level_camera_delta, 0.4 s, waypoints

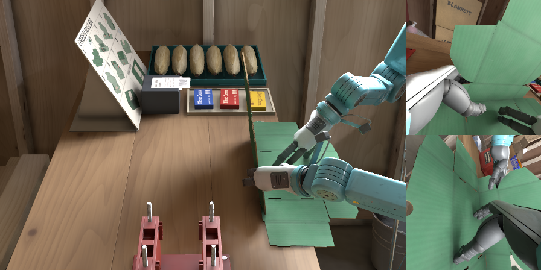R 229 757 1231, -32 91 27, -69 -3 -72, 96, tips 16 -10 124, 20 102 125, 4 106 125. L 150 707 1100, 3 50 87, 99 -12 4, 45, tips 15 -18 125, 22 -77 126, 4 -78 126. Base. Camera 772, 0 48 88, 100 0 0

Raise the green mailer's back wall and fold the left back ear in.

R503513505505500495489t500497499i507488503m500500500 L529503500496506534484t501500500i500507499m500505499 B500500500
